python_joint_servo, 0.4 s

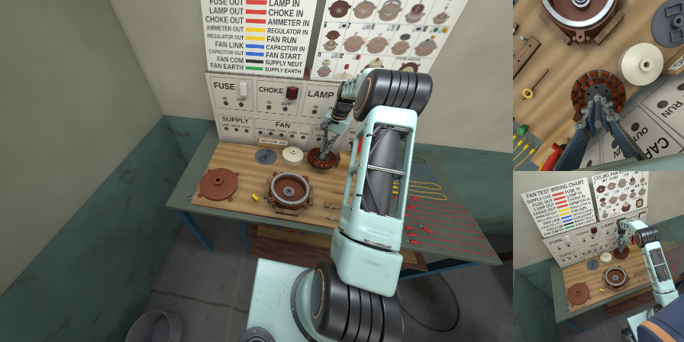R joints 5 52 0 67 -1 61 24, 655 -65 139, 0 -1 -100, 50 87 -1, 11. Torso joints 452. Base. Camera -5 149 722, 61 12 -78, 19 -98 0
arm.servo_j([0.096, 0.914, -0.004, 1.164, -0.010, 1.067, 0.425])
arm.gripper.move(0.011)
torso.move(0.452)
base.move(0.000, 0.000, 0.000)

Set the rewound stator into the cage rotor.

arm.servo_j([0.095, 0.881, -0.005, 1.169, -0.010, 1.090, 0.425])
arm.gripper.move(0.000)
